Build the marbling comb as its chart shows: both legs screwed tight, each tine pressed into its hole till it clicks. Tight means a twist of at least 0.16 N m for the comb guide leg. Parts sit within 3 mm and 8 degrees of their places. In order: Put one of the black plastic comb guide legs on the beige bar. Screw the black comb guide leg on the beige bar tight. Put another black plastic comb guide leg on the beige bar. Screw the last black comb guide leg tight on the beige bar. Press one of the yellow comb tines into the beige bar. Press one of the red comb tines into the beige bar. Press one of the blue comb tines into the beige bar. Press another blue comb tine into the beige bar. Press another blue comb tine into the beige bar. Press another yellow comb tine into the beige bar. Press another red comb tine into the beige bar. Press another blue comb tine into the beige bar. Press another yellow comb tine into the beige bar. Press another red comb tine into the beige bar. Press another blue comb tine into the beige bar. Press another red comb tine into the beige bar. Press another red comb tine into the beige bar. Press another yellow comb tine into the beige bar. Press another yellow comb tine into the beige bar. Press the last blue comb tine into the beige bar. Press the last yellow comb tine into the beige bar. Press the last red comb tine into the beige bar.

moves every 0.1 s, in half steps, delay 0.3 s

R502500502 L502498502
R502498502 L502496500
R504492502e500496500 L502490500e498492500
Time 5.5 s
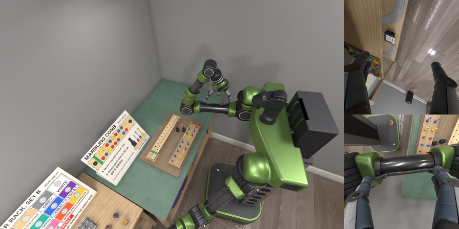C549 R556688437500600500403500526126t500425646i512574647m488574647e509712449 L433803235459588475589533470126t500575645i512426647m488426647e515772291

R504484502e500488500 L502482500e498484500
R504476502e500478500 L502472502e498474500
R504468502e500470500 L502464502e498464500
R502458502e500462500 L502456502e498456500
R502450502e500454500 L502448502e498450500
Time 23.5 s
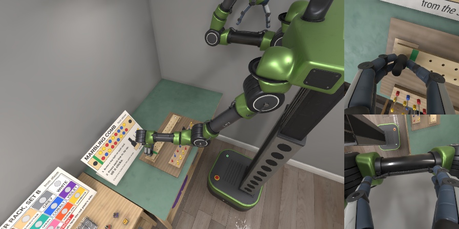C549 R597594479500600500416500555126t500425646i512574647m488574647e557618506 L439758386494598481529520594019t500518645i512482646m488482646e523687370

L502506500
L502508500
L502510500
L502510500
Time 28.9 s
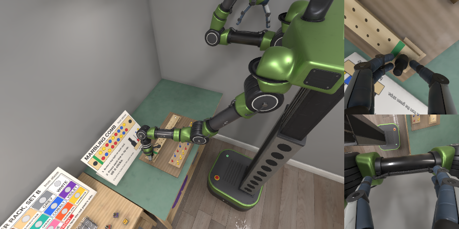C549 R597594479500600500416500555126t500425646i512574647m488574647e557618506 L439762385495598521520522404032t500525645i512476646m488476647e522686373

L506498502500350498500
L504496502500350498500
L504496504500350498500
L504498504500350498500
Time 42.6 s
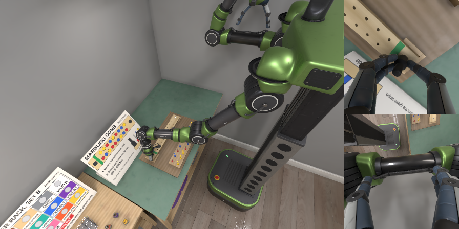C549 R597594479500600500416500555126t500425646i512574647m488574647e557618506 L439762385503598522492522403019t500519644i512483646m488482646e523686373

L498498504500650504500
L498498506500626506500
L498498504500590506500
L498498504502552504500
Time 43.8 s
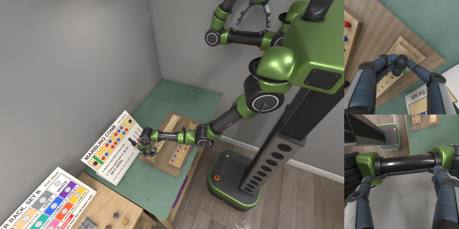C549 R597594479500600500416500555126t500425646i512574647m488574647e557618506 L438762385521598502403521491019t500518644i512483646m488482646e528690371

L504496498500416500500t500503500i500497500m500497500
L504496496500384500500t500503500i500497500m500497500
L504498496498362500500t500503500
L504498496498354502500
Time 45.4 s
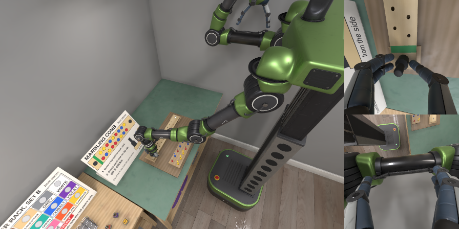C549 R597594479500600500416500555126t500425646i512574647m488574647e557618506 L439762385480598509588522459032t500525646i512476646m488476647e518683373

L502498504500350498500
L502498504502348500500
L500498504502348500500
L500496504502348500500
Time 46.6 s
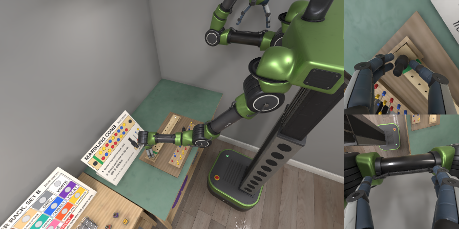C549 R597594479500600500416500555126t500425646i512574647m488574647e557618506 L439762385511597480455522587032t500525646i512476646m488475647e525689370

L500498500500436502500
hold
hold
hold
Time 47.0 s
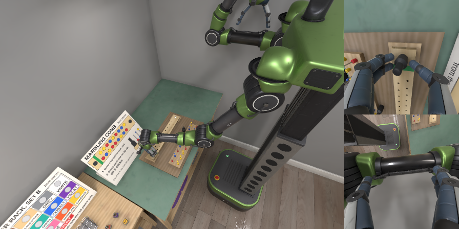C549 R598594479500600500416500555126t500425646i512574647m488574647e557618506 L439762386519598490413521545032t500525646i512476646m488475647e528690370

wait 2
Lt500495500i500505500m500505500
hold
Lt500495500m500505500
Lt500495500i500505500m500505500
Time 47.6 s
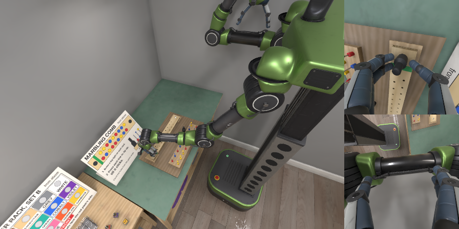C549 R597594479500600500416500555126t500425646i512574647m488574647e557618506 L438762386519598491411521541032t500525646i512476646m488476647e528690370

Lt500495500i500505500m500505500
Lt500499500i500501500m500501500
Lt500494497i500504498m500504498
Lt500489495i500508497m500508497
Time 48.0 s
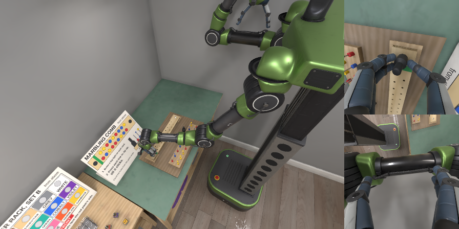C549 R598594479500600500416500555126t500425646i512574647m488574647e557618506 L438762386519598491411521541021t500519646i512481647m488481647e528690370

Lt500487494i500510496m500510496
hold
L502496500500512502500t500488496i500510497m500510497
L504498502500536502500
L504500502500570502500
L506500502500608500500
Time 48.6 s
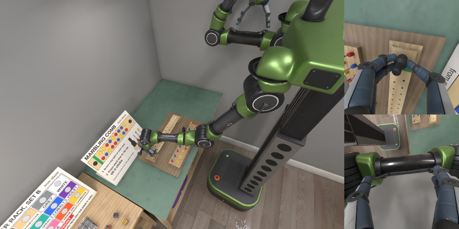C549 R597594479500600500416500555126t500425646i512574647m488574647e557618506 L438762386519598491411521541019t500518645i512482646m488482646e528690370

L506500504500638500500
L508500503500654500500
L508500501500660500500
L508500501502662498500
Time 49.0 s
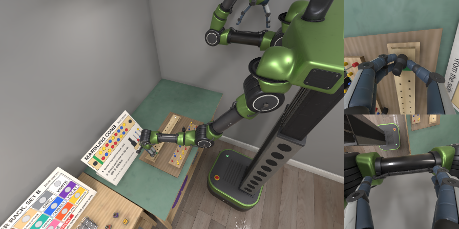C549 R598594479500600500416500555126t500425646i512574647m488574647e557618506 L439762386514598484434521572018t500518645i512482646m488482646e527689370

L508498499502662498500
L506500498502662498500
L506498498502662498500
L506498496500662498500
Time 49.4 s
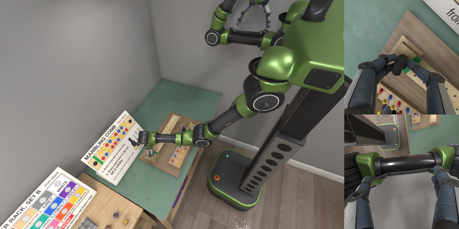C549 R598594480500600500416500555126t500425646i512574647m488574647e557618506 L439762386499597478501522597018t500518645i512482646m488483646e524688370

L506498496498662496500
L506498496498662496500
L504498496498662496500
L502498494498662498500
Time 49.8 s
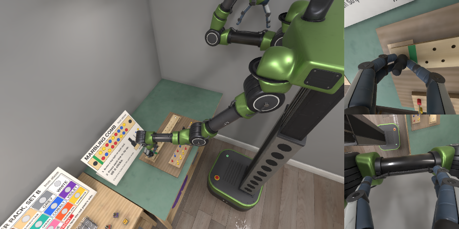C549 R598594479500600500416500555126t500425646i512574647m488574647e557618506 L439762385481598489582522552018t500518645i512482646m488483646e519684371

L502498496498662498500
L500498496498662500500
L500498496496662500500
L498498498496662500500
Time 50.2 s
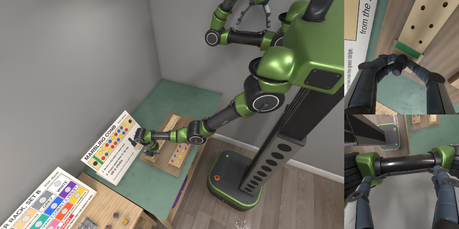C549 R597594479500600500416500555126t500425646i512574647m488574647e557618506 L439762385479598508593522469018t500518645i512482646m488483646e518683372

L498498498496662500500
L498498500496664500500
L498498502498664502500
L498498502498664502500
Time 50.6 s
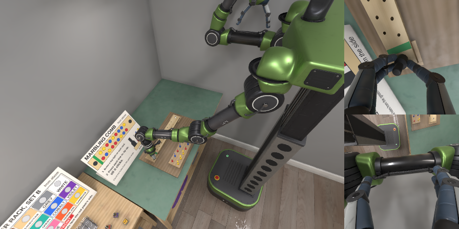C549 R597594479500600500416500555126t500425646i512574647m488574647e557618506 L439762385492598521535522409018t500518645i512482646m488483646e521685373

L498498504498662502500
L498498504498662502500
L498498504498648504500
L498498504500626504500
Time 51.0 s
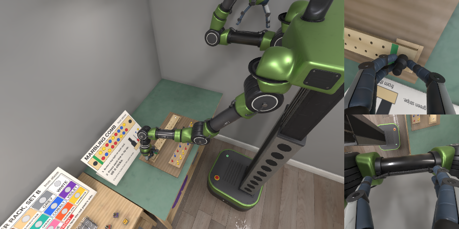C549 R597594479500600500416500555126t500425646i512574647m488574647e557618506 L439762385512598519451522416018t500518645i512483646m488483646e525688373

L500498504500590504500
L500498502500552502500
hold
hold
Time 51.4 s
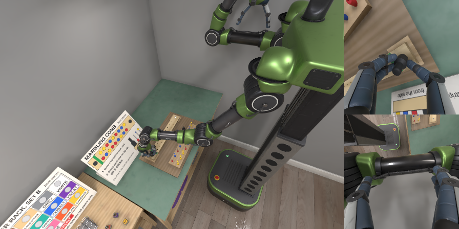C549 R597594479500600500416500555126t500425646i512574647m488574647e557618506 L439763385521598505406521475018t500518645i512482646m488483646e528690371

hold
hold
L502498500502502502500t500491497i500507498m500507498
Lt500497499i500503499m500502499
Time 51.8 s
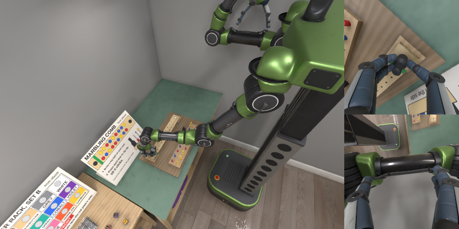C549 R598594479500600500416500555126t500425646i512574647m488574647e557618506 L438763385521598501403521490018t500518645i512482646m488483646e528690371

L502498500500482500500t500501500i500499500m500499500
L502498498500454500500t500502500i500498500m500498500
L504498498500416500500t500503500i500497500m500497500
L504498496500384500500t500504500i500496500m500496500
L506498496500364500500t500505500i500495500m500496500
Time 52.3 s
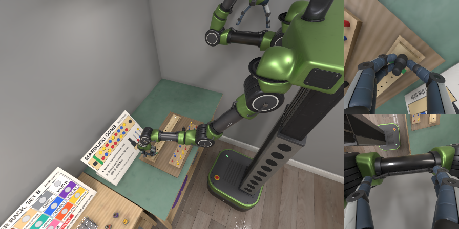C549 R598594479500600500416500555126t500425646i512574647m488574647e557618506 L438762385520598503403521486021t500519645i512481647m488481647e528690371

L506498494498354500500t500505500i500497500
L506498496498350502500t500503500m500498500
L506498496498348502500t500501500
L506496498498350502500
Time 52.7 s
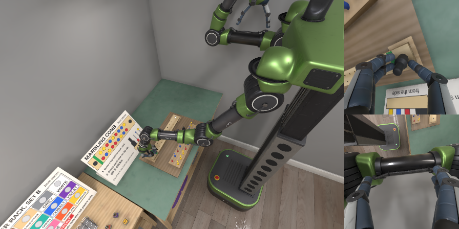C549 R597594479500600500416500555126t500425646i512574647m488574647e557618506 L439763385516598515428522434030t500524645i512476647m488477647e526689372

L506496500498350500500
L506496500498350498500
L506496502500350498500
L508498501500350498500
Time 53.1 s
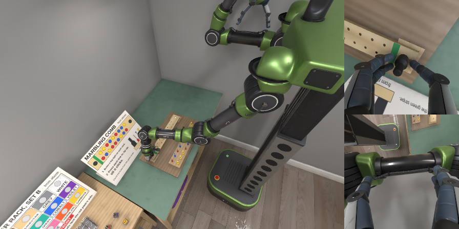C549 R597594479500600500416500555126t500425646i512574647m488574647e557618506 L439763385501598522490522403033t500526645i512476647m488476647e524687373

L506498502500350500500
L506498502500350500500
L504496502500350498500
L504496504502350498500
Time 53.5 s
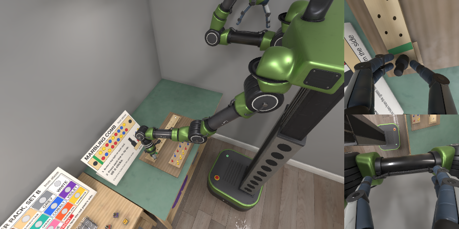C549 R597594479500600500416500555126t500425646i512574647m488574647e557618506 L439763385484598514572522434033t500526645i512476647m488476647e519683373

L504496504502350498500
L504498504502350500500
L502498504500350500500
L500498504502350500500
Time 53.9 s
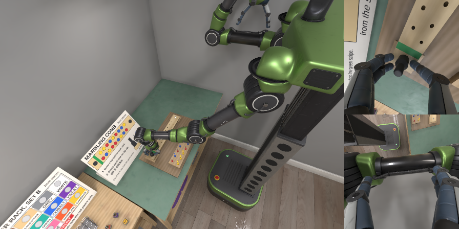C549 R598594479500600500416500555126t500425646i512574647m488574647e557618506 L439762386478598498597522508033t500526645i512476647m488476647e518683372

L500498504502350500500
L500498502502350500500
L500498502502350500500
L498498500502348502500
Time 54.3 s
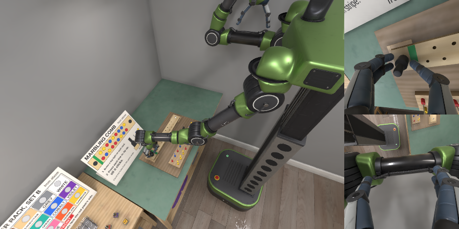C549 R597594479500600500416500555126t500425646i512574647m488574647e557618506 L439762386487598483560522577033t500526645i512476647m488476647e520685370

L498498500502348502500
L498496500500350502500
L498496500500354502500
L498496500500374504500
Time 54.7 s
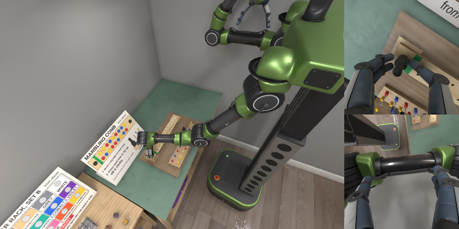C549 R597594479500600500416500555126t500425646i512574647m488574647e557618506 L439763386504598479484522596033t500526645i512476647m488476647e525688369

L500498500500398504500
L500498500500436504500
L500498500500466502500
hold
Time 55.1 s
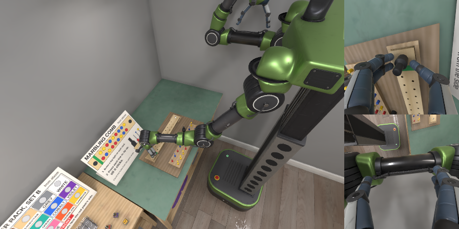C549 R597594479500600500416500555126t500425646i512574647m488574647e557618506 L439762386517598487421522558033t500526645i512476647m488476647e528690370

hold
hold
hold
Lt500495500i500505500m500505500
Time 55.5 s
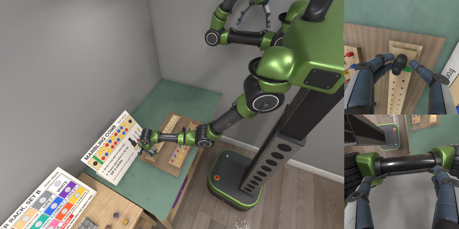C549 R598594479500600500416500555126t500425646i512574647m488574647e557618506 L438762386519598491411521540033t500526645i512476647m488476647e528690370

hold
Lt500495500i500505500m500505500
Lt500495500i500505500m500505500
Lt500495500i500501500m500501500
L502498500t500495500
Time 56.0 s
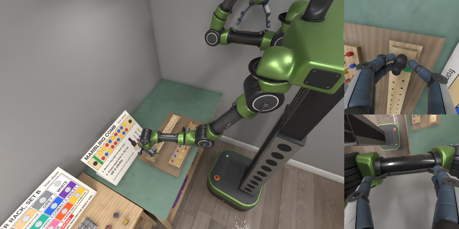C549 R598594479500600500416500555126t500425646i512574647m488574647e557618506 L438762386519598491411521540025t500521645i512479647m488479647e528690370

L502500500500512500500t500492497i500508497m500508497
L504500500500534500500t500484492i500516494m500516494
L506500502500566500500t500484492i500516494m500516494
L506500502500600500500t500484493i500516495m500515495
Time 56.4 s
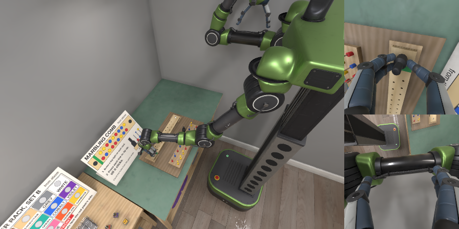C549 R597594479500600500416500555126t500425646i512574647m488574647e557618506 L438762386519598491411521541021t500518646i512480647m488480647e528690370

L506500502500624500500t500483493m500515495
L506498502502638498500t500480491i500517494m500517494
L506498502502644498500t500478490i500519493m500518493
L506500502502646498500t500477489i500519492m500519492
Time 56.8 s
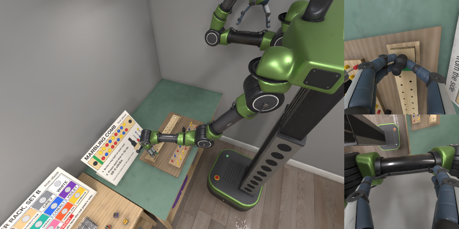C549 R598594480500600500416500555126t500425646i512574647m488574647e557618506 L439763386513598483438521575018t500518644i512482646m488483646e527690370

L508498499502648500500
L508498499502648500500
L508498497502646498500
L506498498500646498500
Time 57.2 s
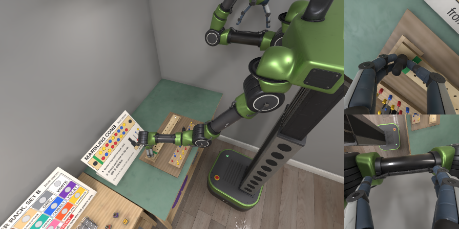C549 R598594480500600500416500555126t500425646i512574647m488574647e557618506 L439763386497598478510522597017t500517644i512482646m488483646e523687370

L506498496500646496500
L506498496500646498500
L506498496500646496500
L504498496498646498500
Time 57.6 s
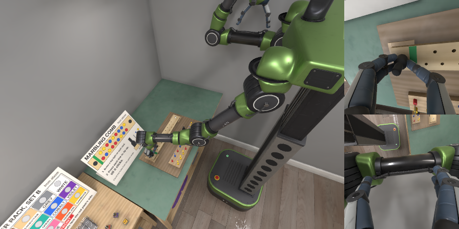C549 R598594479500600500416500555126t500425646i512574647m488574647e557618506 L440763386482598487577522560017t500517644i512483646m488483646e520685370

L504498496498634498500
L504498496498614498500
L504498498498582498500
hold
